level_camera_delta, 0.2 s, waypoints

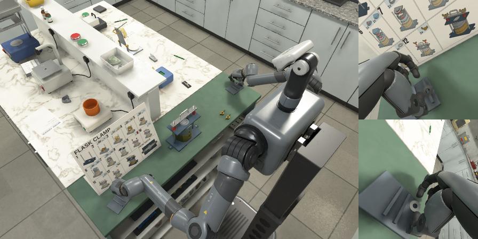R 390 1264 1354, 19 97 16, -66 1 75, 17, tips 17 23 108, 26 70 109, 6 44 75, -13 40 67. L -273 1236 556, 0 100 0, 83 0 -56, 17, tips 17 -23 107, 26 -70 109, 6 -44 75, -13 -40 67. Base. Camera 2180, 0 78 63, 100 0 0

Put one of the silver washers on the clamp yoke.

R501506501500500500499t500500500i500501500m500500501r500500500 L500500500500500500501t500500500i500501500m500500500r500500500 B500500500
